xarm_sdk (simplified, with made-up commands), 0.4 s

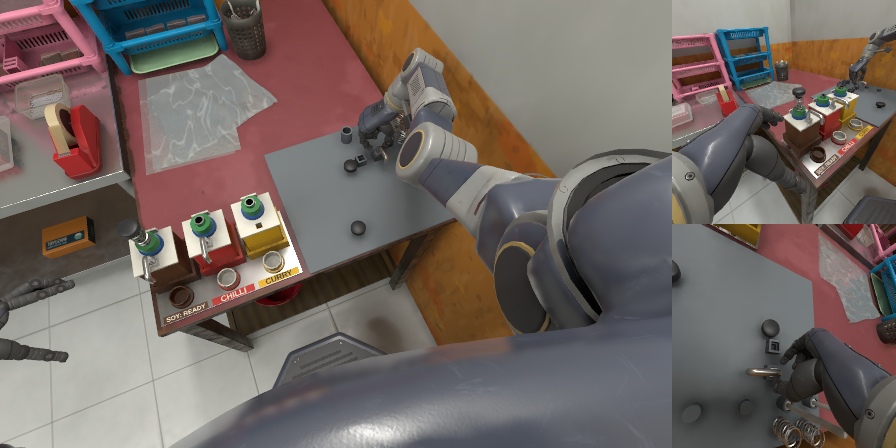R 586 -338 59, -9 -19 -98, 41 89 -21, 14, tips 15 26 124, 15 66 126, 7 43 74, -10 40 66, -21 39 60. L 349 373 192, 4 -61 -79, -92 28 -26, 96, tips 15 12 123, 21 -106 124, 4 -106 125, -13 -107 122, -28 -104 102. Base. Head -22 64. Camera 91 -22 763, 40 -16 -90, -37 -93 0
right.set_servo_cartesian([585.6, -337.7, 59.4, -168.0, -0.3, 155.5])
right.set_gripper_position(120)
right.move_thumb(15.2, 26.3, 123.9)
right.move_index(15.1, 66.4, 125.6)
right.move_middle(6.6, 43.3, 73.7)
right.move_ring(-9.7, 40.4, 66.0)
right.move_little(-21.1, 39.3, 59.6)
left.set_servo_cartesian([349.4, 373.4, 191.8, -161.7, -33.5, -117.4])
left.set_gripper_position(850)
left.move_thumb(15.1, 12.0, 123.1)
left.move_index(21.1, -105.7, 124.2)
left.move_middle(4.0, -106.2, 125.3)
left.move_ring(-12.5, -106.9, 121.5)
left.move_little(-28.1, -104.4, 102.2)
base.move(0.0, 0.0, 0.0)
head.move(-21.6, 64.1)

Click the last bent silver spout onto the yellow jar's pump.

right.set_servo_cartesian([586.2, -338.4, 47.4, -168.0, -0.1, 155.5])
right.set_gripper_position(34)
right.move_thumb(15.2, 32.7, 124.7)
right.move_index(16.3, 56.8, 125.7)
right.move_middle(6.5, 43.6, 73.6)
right.move_ring(-9.8, 40.5, 65.4)
right.move_little(-20.9, 39.3, 59.6)
left.set_servo_cartesian([349.5, 373.2, 191.8, -161.7, -33.5, -117.4])
